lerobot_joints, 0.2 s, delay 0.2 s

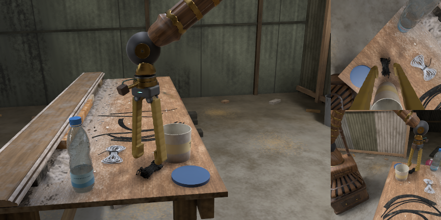R joints -40 38 89 0 52 124, 732 606 63, 0 0 -100, 99 12 0, 62. Camera 135 1207 462, 63 -72 -29, -76 -65 -3
{"j1.pos": -40.4, "j2.pos": 38.0, "j3.pos": 89.5, "j4.pos": -0.1, "j5.pos": 52.4, "j6.pos": 123.6, "grip.pos": 45}

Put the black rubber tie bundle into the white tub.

{"j1.pos": -40.3, "j2.pos": 38.7, "j3.pos": 90.6, "j4.pos": -0.1, "j5.pos": 50.5, "j6.pos": 126.8, "grip.pos": 45}
